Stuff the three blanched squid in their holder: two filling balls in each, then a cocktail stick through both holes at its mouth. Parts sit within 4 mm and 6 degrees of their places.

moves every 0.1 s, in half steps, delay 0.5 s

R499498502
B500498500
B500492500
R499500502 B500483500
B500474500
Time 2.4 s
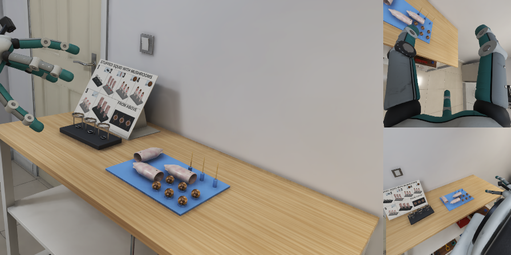C520 R436544409581548533536503407158t500410647i585472647m553573647r447573647l415472647e370414398

B501467500
B501461499
B501455499
B501450500
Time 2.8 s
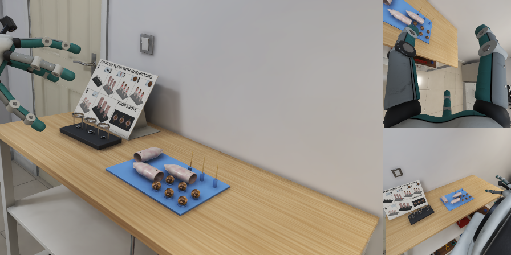C520 R439544408581548533536503407158t500410647i585472647m553573647r447573647l415472647e373414397

B501447500
B501445499
B500443499
B500443500
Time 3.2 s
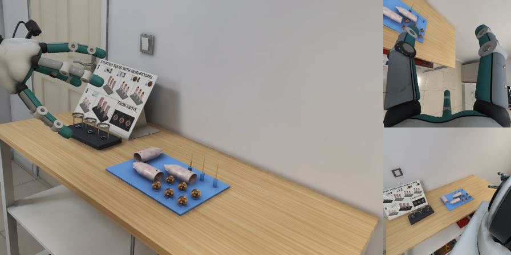C520 R458544403581548533536503407158t500410647i585472647m553573647r447573647l415472647e389414392

B501445500
B501449499
B501453499
B501457500
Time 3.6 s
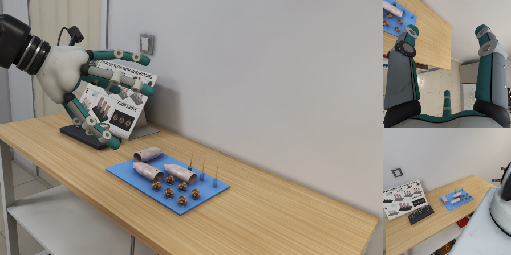C520 R482544395581548533536503407158t500410647i585472647m553573647r447573647l415472647e412414385

B500463500
B500471500
B500479500
B500486500
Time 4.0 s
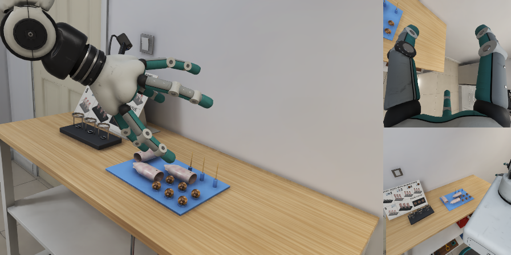C520 R503544389581548532535503407158t500410647i585472647m553573647r447573647l415472647e434414378

hold
hold
hold
hold
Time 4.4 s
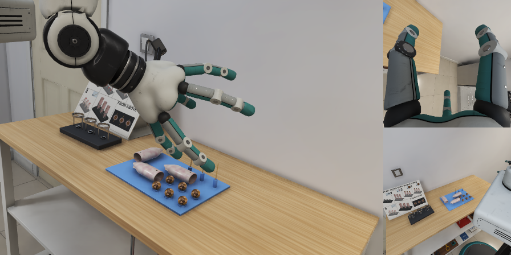C520 R514545385581548532535503407158t500410647i585472647m553573647r447573647l415472647e447414374

hold
hold
Ri505499498l495499498
Ri513496493l487496493
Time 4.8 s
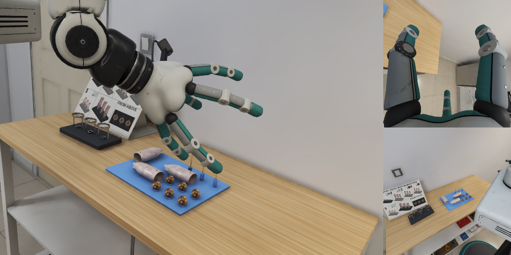C520 R515544385581548532535503407158t500410647i585472647m553573647r447573647l415472647e448414374

Ri519494489l481494489
Ri518494488l482494488
Ri513496491l487496491
Ri509497493l491497493
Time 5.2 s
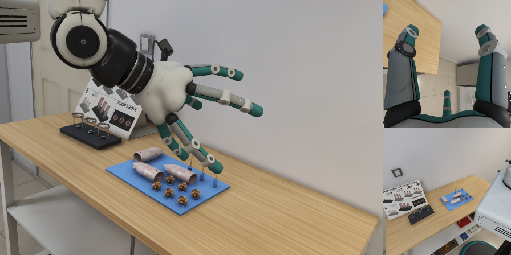C520 R515544385581548532535503407158t500410647i586472646m553573647r447573647l414472646e448414374

Ri506498495l494498495
Ri505498496l495498496
R497500505502500501500t500502500m499499500r501499500
R500506522514498507500t500505500m497496500r503496500
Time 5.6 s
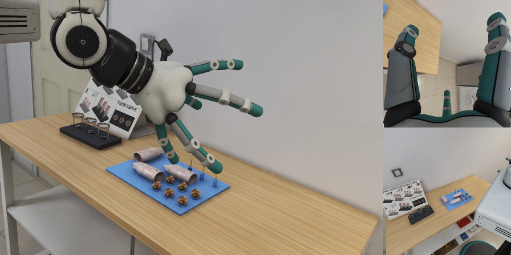C520 R515544385581548532535503407158t500410647i607465634m553573647r447573647l393465634e448414374

R502512543526494515500t500508500m495493500r505493500
R503514553532492517500t500510500m494492500r506492500
R503514553531492519500t500510500m494491500r506491500
R503516553530492521500t500508500m494491500r506491500
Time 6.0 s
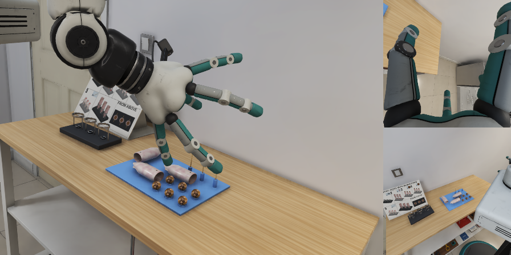C520 R515544385581548533535504407158t500410647i613463629m553573647r447573647l387463629e448414374

R503516555529492523500t500506500m494491500r506491500
R504516555528492525500t500505500m494491500r506491500
R504516555525490526500t500506500m493491500r507491500
R504516557522490528500t500507500m493491500r507491500
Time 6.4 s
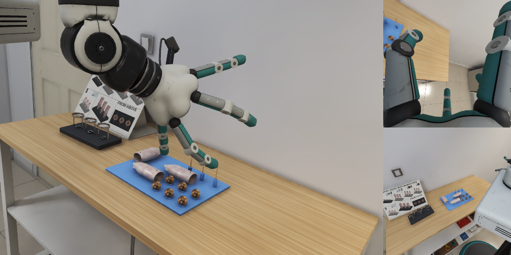C520 R516548396573550547538528412141t500422647i613463629m546563647r454563647l387463629e452417376

R504516557521490530500t500508500m493491500r507491500
R503518559518488531500t500508500m493491500r507491500
R504518560516488532500t500508500m493491500r507491500
R505518563513488533500t500508500m497496500r503496500
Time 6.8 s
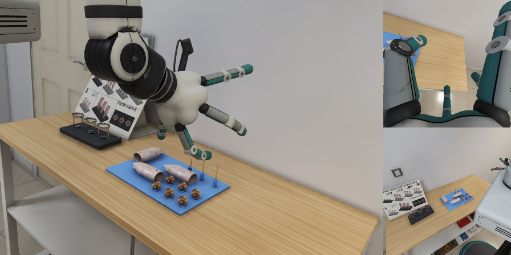C520 R517552410558551563534555424116t500430647i613463629m538552647r462552647l387463629e457421378

R505516564510488534500t500508500m497496500r503496500
R504518566508488535500t500509500m498497500r502497500
R504518566503490535500t500505500
R504520566499490535500t500505500
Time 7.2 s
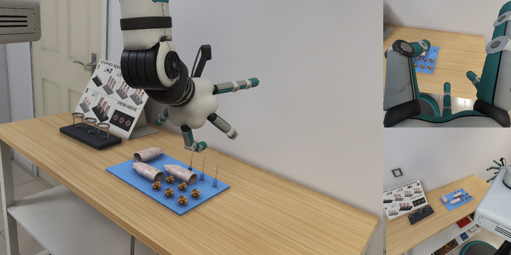C520 R517556423539554574524572435092t500440647i613463629m530541647r470541647l387463629e463425384

R504520566497490534500t500502499m499498499r501498499
R503524568492490534500t500506499i499501501m497496499r503496499l501501501
R503524568488492534500t500503500i500501500m500500499r500500499l500501500
R501526567484494532500i500500499m501501500r499501500l500500499
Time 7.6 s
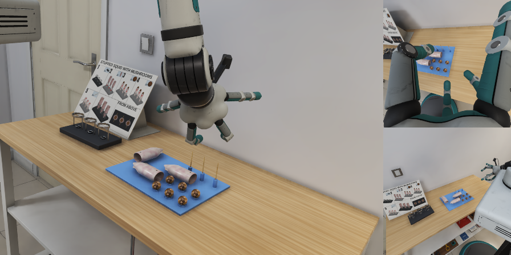C520 R518561438517559579509579439081t500449647i613463629m528538647r472538647l387463629e468429393

R499528566483496532500i501499499l499499499
R499528566479496530500i501499499
R499530566475498528500
R497532565473502525500
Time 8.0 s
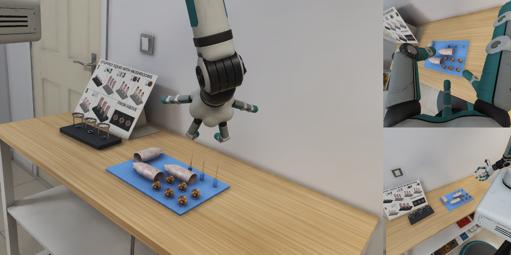C520 R518566451498565576495576435074t500453646i612464630m526536646r474536646l388464630e472435404

R496534563470504521500
R494536559467506517500
R492540558465508517500
R490542557467510513500
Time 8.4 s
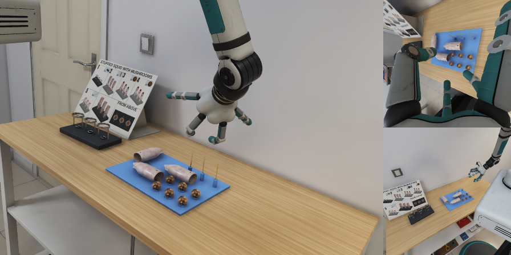C520 R518573465479574564481561423077t500453647i613463629m528538646r473538646l387463629e475442417

R491542556467510509500
R488544552464512505500
R487548549465516503500
R485552546467518500500
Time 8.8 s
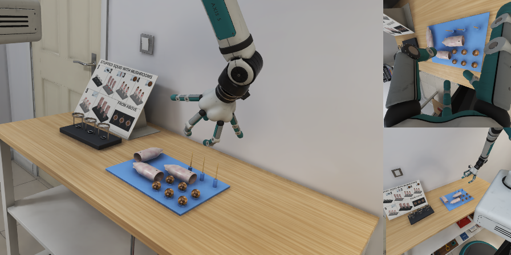C520 R517582478470584545470537412077t500453647i611464631m528538646r472538646l387463629e475450430

R484554543467518495500
R481556540469518492500
R481558535471520491500
R483552525476520491500
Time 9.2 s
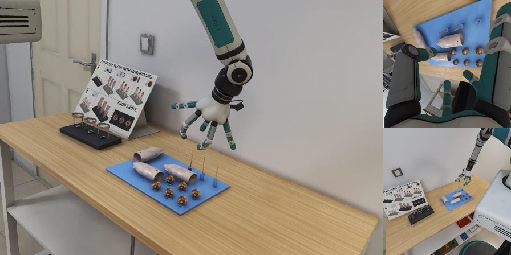C520 R514593490468591525461511409077t500453647i611464631m528538646r472538646l387463629e473460443

R489544514480516490500
R492528507488510492500
R495514502494506495500
R497506501
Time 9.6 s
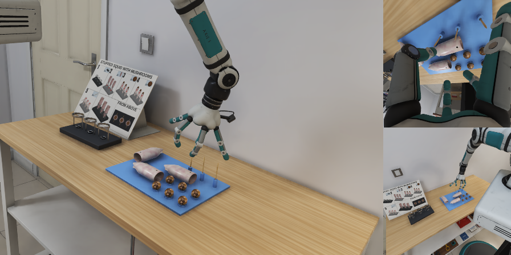C520 R511606498475596506448492415078t500453647i611464631m528538646r472538646l387463629e468472454

R498502499498502499500
hold
hold
hold
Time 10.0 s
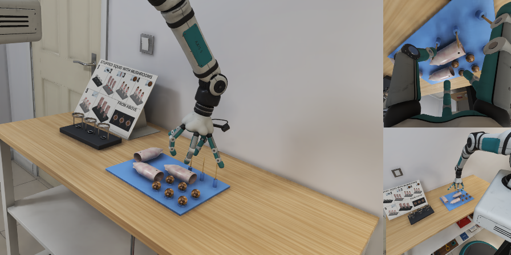C520 R510614500480598498440486421077t500453647i611464631m528538646r472538646l387463629e465479458

hold
R496498498
R495496497
hold
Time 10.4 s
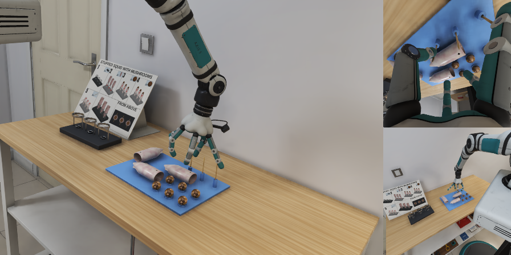C520 R510614500480598497439486422077t500453647i611464631m528538646r472538646l387463629e465480458

hold
hold
R498518486t500504500m498498500r502498500
R499540475500502500500t500505500m496495500r504495500
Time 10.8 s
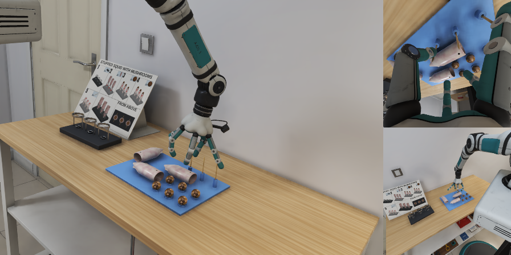C520 R509614500480598497439486422078t500453647i611463631m528538646r472538646l387463629e465479458

R496550476t500505500m494492500r506492500
R496548485t500505500m497496500r503496500
R497544492t500505500m497496500r503496500
R495538496t500503499i501501499m499499500r501499500
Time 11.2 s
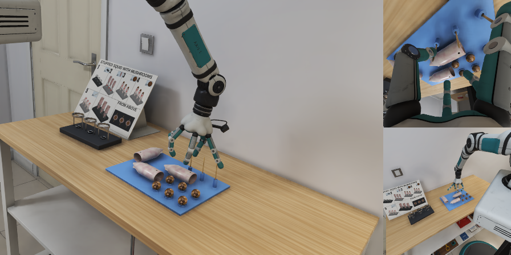C520 R510617499480598497440486422075t500455647i611462630m527537646r473537646l387463629e465480458

R495524497t500506498i499501501m497496499r503496499l502501502
Rt500506498i498502503m497495499r503495499l504502504
Ri497502503l505502505
Rt500504499i496502504m498497499r502496499l505502504
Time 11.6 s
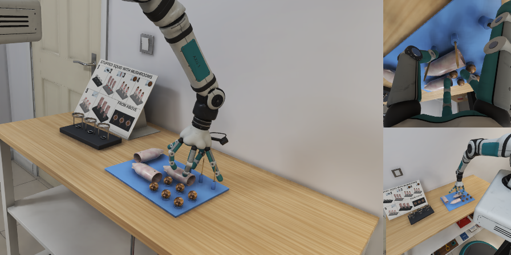C520 R510626496480598497439486422062t500461647i611463630m523532646r477532646l387463629e465490456

Rt500497502i502500498m502502501r498502501l497499497
Rt500496502m502503501
Ri503500498m500500502r499501501
Rm496496500
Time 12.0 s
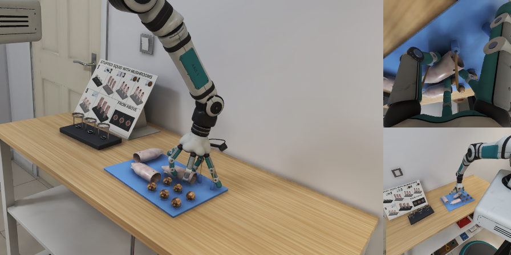C520 R510629496480598497439486422052t500466645i610463631m520527646r480528646l391465633e465493456

Rm494492500
Rm493490500
Rm493490500
Rt500504499m499499499r502497499
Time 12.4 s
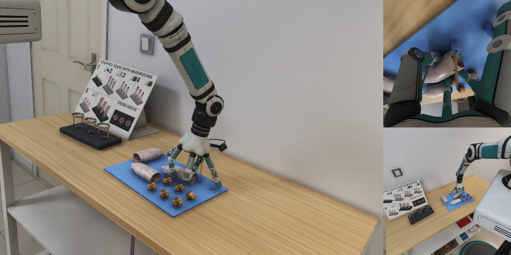C520 R509629496480598498439486422055t500464646i613463629m521528647r478530647l388464630e465494456

Rt500511496i498501502m498497496r506492497l504501504
Rt500518493i495502505m496493494r509488495l506502505
Rt500517493i492503507m494489493r508489495
Rt500515494i492503507m494487494l506502505
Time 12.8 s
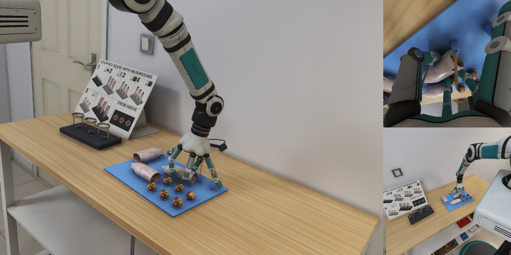C520 R510629496480598497439486422050t500463647i613463629m514520648r479529647l387463629e465494456

Rm494486493r504490496l506502505
Rl506502505
Ri494502505m495487494l506502504
R496482498l506502504
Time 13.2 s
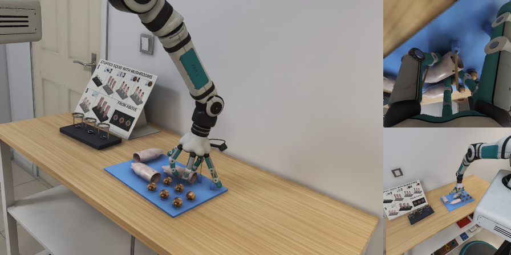C520 R510629496480598497439486422044t500468645i611464631m514522646r483525645l392465634e465494456

R496448500
R495414502503500499500i494503505m496486494r503492497l506502503
R490396502508498497500i495502504m497486494r502492497
R484390501511496496500
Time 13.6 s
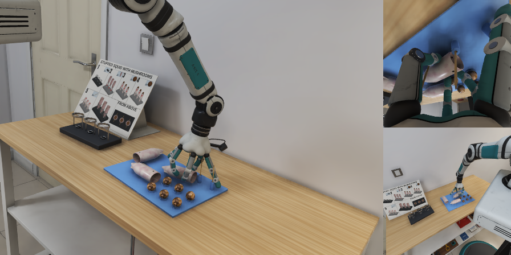C520 R510629496480598497439486422042t500468645i609464633m514522646r484525645l400467639e465493456

R480390506512494493500m498485494l505501502
R476392508513492491500
R476392508514490489500
R477392507516490485500
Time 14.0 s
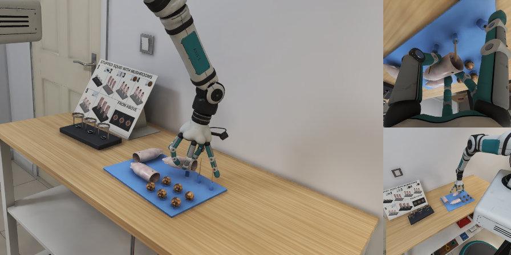C520 R509613497482598500439489421042t500468645i602467638m513522646r485524645l406469643e466474457

R475392506517492484500
R475394506515492483500
R476394508514490480500t500515494m499485493r500491497l501501501
R476394508515490478500
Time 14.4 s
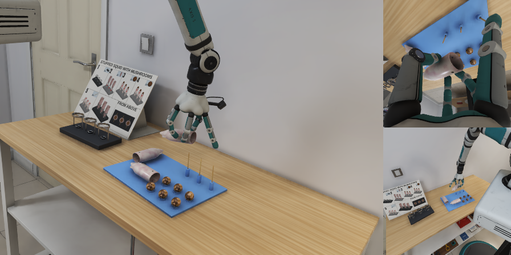C520 R504587499490599511445504417042t500468645i600467640m514521646r485524645l410470644e461447455

R474394508513490477500
R475394506514490476500
R476394508513490473500
R473396509514490471500m499485495r499492498
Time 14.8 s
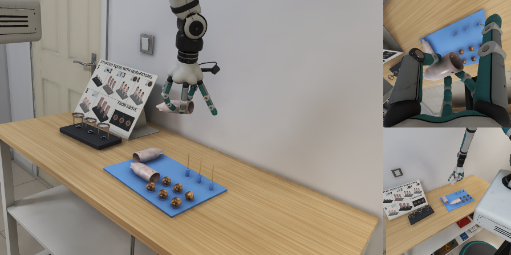C520 R500566501502598521451520415042t500468645i600467640m514521646r485524645l410470645e450424449

R469398509514490471500
R460404514512486470500
R445416522510482469500
R430432531507480472500t500516493m499485493r498492497
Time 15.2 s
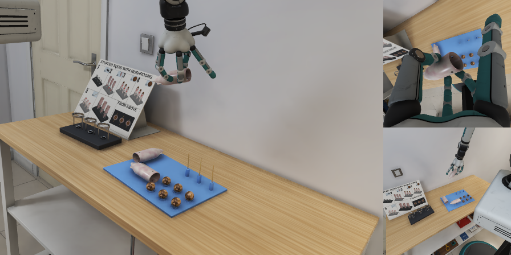C520 R495543503519593532463537415041t500467646i600467640m514521645r485524645l411471645e434406440

R416450535505478476500
R409462541504476478500r497492498
R406466543502474477500
R406468543502474477500
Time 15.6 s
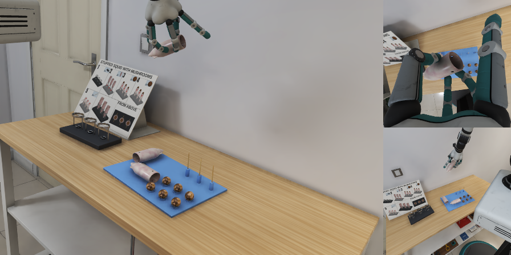C520 R484520508536582545486553416042t500467646i600467640m515521646r485524645l411471645e417395429

R407468542504474478500
R407468542504474478500m500485494r497492498
R407470542501476479500
R407470542501476479500
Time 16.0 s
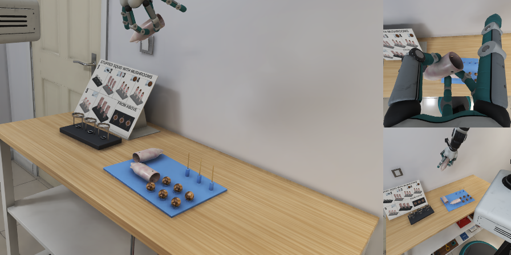C520 R467513516541574553508555417042t500467646i600467640m515521645r485524645l411471645e406392423

R407470542504476478500
R409470543504476478500
R409470541504478478500
R415472539505480480500
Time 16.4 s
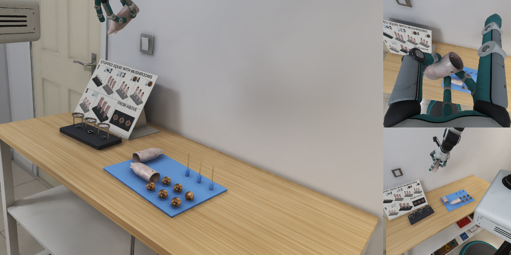C520 R443506527543565563536552422042t500467646i600467640m515521646r484524645l411471645e399390420

R426474533504484482500
R449482522503490488500
R476492508503494495500
Rt501516493m501484494r496493498
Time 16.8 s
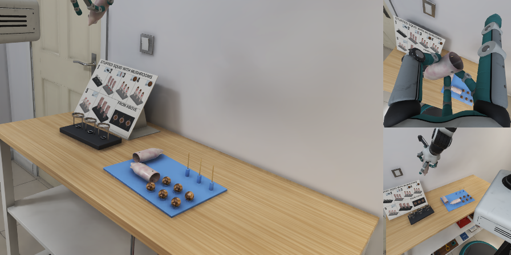C520 R423499536542555572557546431042t500467646i600467640m515521646r484524645l411471645e395390421

hold
hold
hold
hold
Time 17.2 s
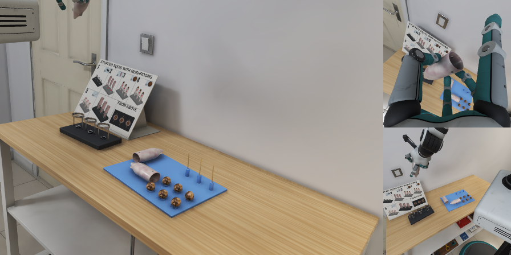C520 R413496541542550576565542436042t500467646i600467640m515521646r484523645l411471645e393391423

R506498496
Rt501516493m499485494r499492498
hold
hold
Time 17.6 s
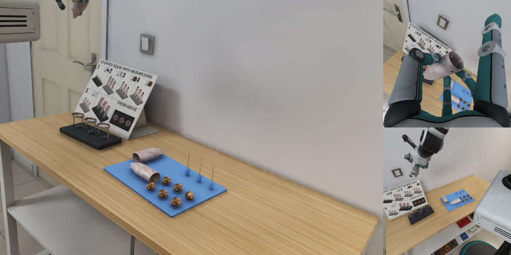C520 R413496541541550576565542437043t500467646i600467640m516520646r482524645l411471645e393391423

hold
R502500496
R502506496e500508500
R502514496e501516498
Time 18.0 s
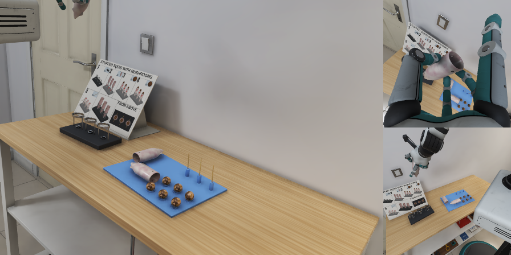C520 R414496541541550576565542437044t500467646i600467640m516520646r482524645l411471645e393391423

R502520496e501524498
R502524496t501517493m498485494r500492498e501528498
R504532497e500534500
R503538499e499540502
R501544498e499542502
R502548496e499544506
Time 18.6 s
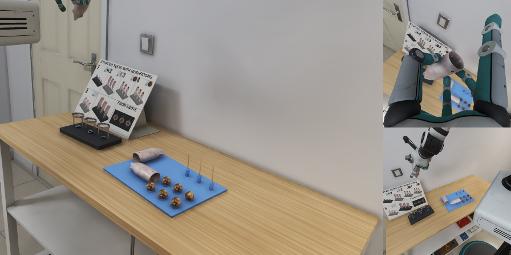C520 R414499540541550576565542437044t500467646i600467640m516520646r482524645l411471645e393394423

R502548496e499542506
R502544496t501516493m497485493e500542504
R502538496e500540500
R502536496e501540498
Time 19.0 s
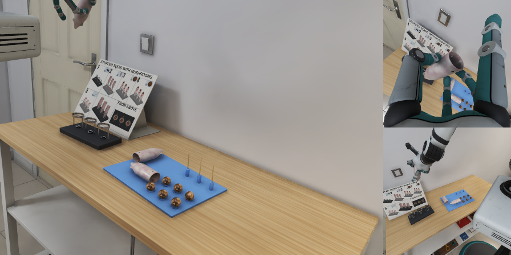C520 R414508541541550576565542437044t500467646i600467640m516520646r482525646l411471645e393402424

R502538496e501540498
R502540496e500542500
R504540497e500542500
R504538497e501540498
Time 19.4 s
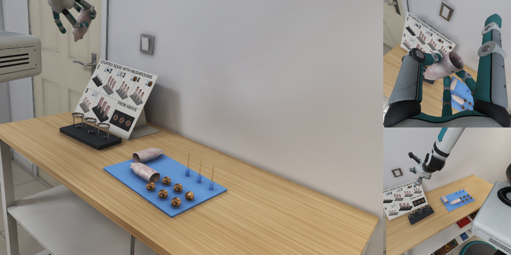C520 R414519541541550576565542437044t500467646i600467640m516520646r482524646l411471645e393412425

R501538498e500540500
R501538498e500540500
R502536496e499540497
R502538496t501516493m496486493r501493497e500540500
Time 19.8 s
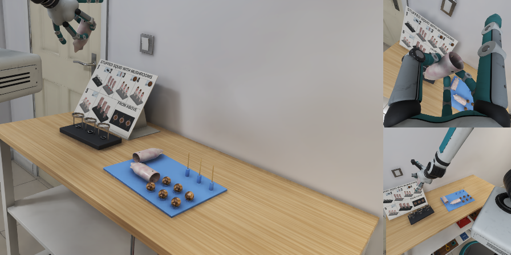C520 R414528540541550576565542437044t500467646i600467640m516520646r482524646l411471645e393421425

R502540496e500540500
R502538496e500542500
R502536496e499540497
R501536498e501540498
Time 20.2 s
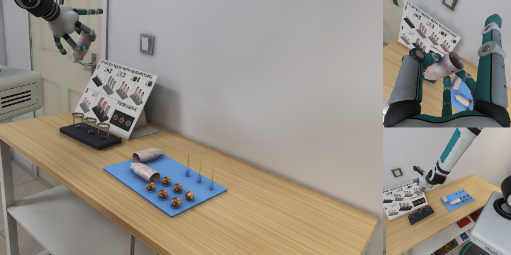C520 R414536541541550576565542437044t500467646i600467640m516520646r482524646l411471645e393430424

R501540498e499542502
R502540496e500542500
R502538496e501540498
R502536496e501540498
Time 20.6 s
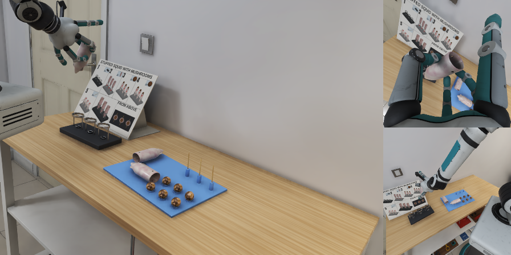C520 R414544540541550576565542437044t500467646i600467640m515521646r482525645l411471645e393439424

R501540498e499540502
R501540498e499540502
R501536498e501540498
R504536497e501540498
